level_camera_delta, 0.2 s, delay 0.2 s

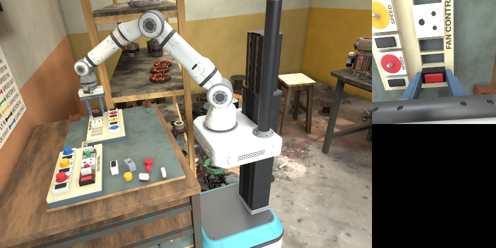R -475 495 1112, 1 100 1, -96 1 -28, 45. Base. Camera 566, -3 47 88, 100 7 0

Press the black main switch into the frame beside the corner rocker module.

R500521500500500500491 B500500500
